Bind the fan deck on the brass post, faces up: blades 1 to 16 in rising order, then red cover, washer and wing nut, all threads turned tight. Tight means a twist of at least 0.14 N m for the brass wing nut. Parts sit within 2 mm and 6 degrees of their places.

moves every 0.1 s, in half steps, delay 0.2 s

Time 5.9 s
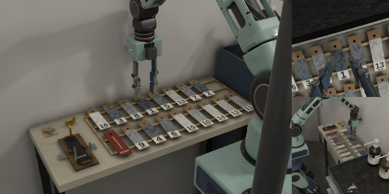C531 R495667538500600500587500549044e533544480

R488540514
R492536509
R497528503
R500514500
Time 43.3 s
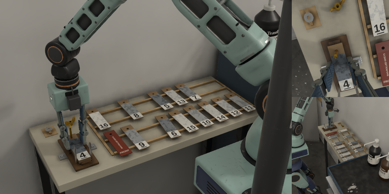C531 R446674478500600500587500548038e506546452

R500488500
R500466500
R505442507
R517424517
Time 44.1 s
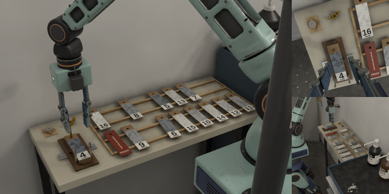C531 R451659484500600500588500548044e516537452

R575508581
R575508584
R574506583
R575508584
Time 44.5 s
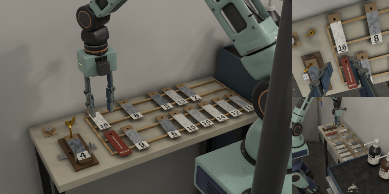C531 R467660502500600500588500548044e523536460

R575508584
R575508584
R575508581
R575510581
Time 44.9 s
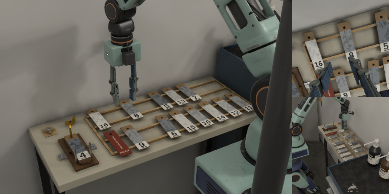C531 R484661520500600500588500548044e530537469

R569520579
R565532575
R552538559
R535536539
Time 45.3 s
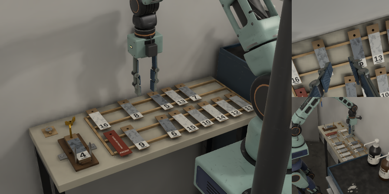C531 R500665538500600500588500548044e536542479

R519526521
R506512508
hold
hold
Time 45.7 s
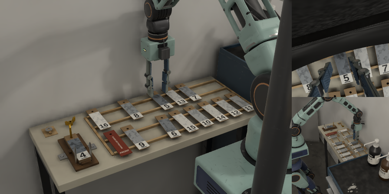C531 R506672545500600500588500548044e537547484

hold
R500512500
R500522500
R500526500
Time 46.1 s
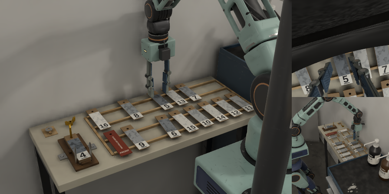C531 R506672545500600500588500548044e537547484

R500522500
R500512500
hold
hold
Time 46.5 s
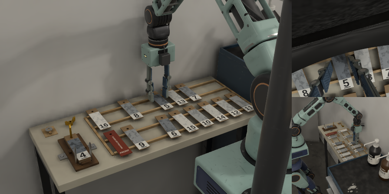C531 R507677545500600500588500548044e536549486

R500500500500500500482
hold
hold
hold
hold
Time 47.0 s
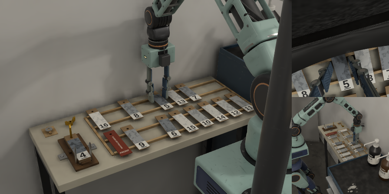C531 R506677545500600500588500548036e536549486

hold
R498498499
R498482496
R492462491
R477450472
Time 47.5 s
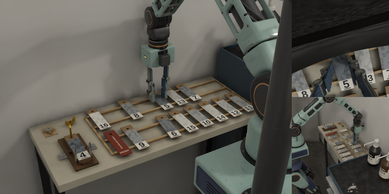C531 R506676545500600500588500548035e537548485

R457450449
R443464432
R438480422
R436486421
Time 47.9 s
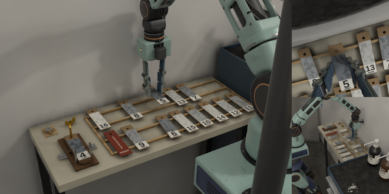C531 R500666537500600501588500548035e534541476

R433486421
R433486421
R433488418
R433486418
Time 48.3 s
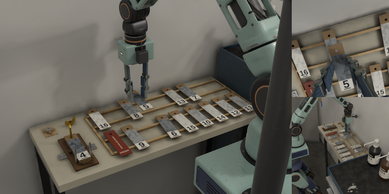C531 R484663518500600501588500548035e529536467

R435486420
R433488421
R431488421
R428490424
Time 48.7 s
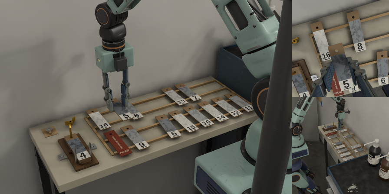C531 R471660502500600500588500548035e523534458

R428494427
R427498434
R432502444
R449508461
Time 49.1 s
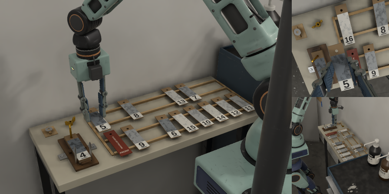C531 R456658485500600500588500548035e516536451

R468512475
R485508490
hold
hold
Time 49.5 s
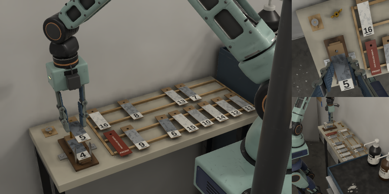C531 R446660477500600500588500548035e511539449

hold
hold
R500502500
R500506500
R500510500
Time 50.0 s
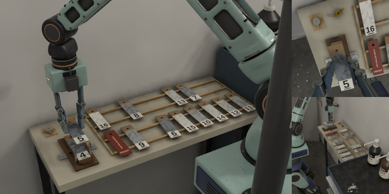C531 R446660478500600500588500548035e511539449

R500512500
R500510500
R500510500
R500512500
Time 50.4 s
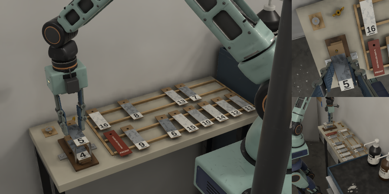C531 R446662478500600500588500548035e510540450

R500512500
R500510500
hold
hold
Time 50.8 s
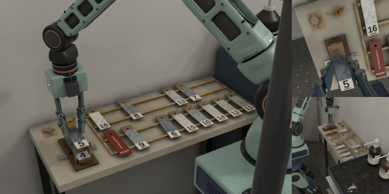C531 R446665478500600500588500548035e509541450

hold
R500510500
R500522500
R500530500
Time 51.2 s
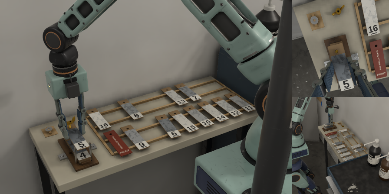C531 R446666478500600500588500548035e509542450

R500532500
R500528500
R500520500
R500512500
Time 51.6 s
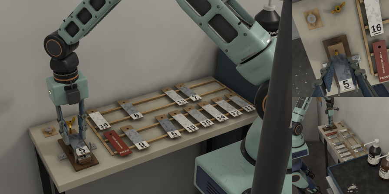C531 R446672478500600500588500548035e506545451

hold
hold
R500502500500500500510
R500502500500500500509
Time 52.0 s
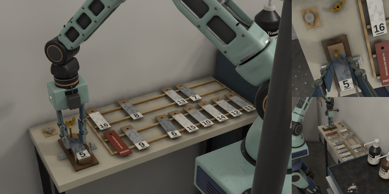C531 R446673478500600500588500548035e506545451

hold
hold
R500496500
R500480500
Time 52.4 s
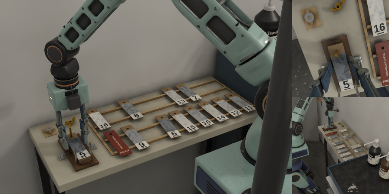C531 R446674478500600500588500548044e506546451

R502460501
R513438506
R529428512
R558446524500502500500
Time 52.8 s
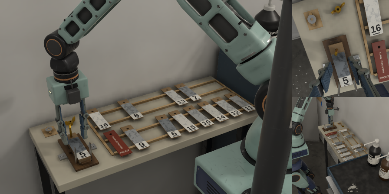C531 R448664479500600500588500548044e510541450

R583478532
R595500540500502500500
R597508541500504500500
R595510540498506499500
